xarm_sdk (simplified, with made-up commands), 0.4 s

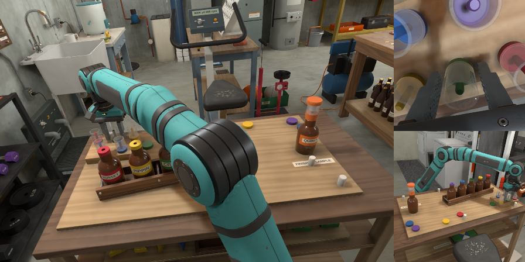R 643 657 58, 0 0 -100, -14 99 0, 46. Camera -32 201 553, 81 18 -56, 15 -98 -8
arm.set_servo_cartesian([643.0, 656.6, 58.4, -179.9, -0.1, -171.7])
arm.set_gripper_position(357)

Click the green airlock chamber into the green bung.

arm.set_servo_cartesian([643.1, 657.0, 58.7, -179.9, 0.0, -171.7])
arm.set_gripper_position(0)
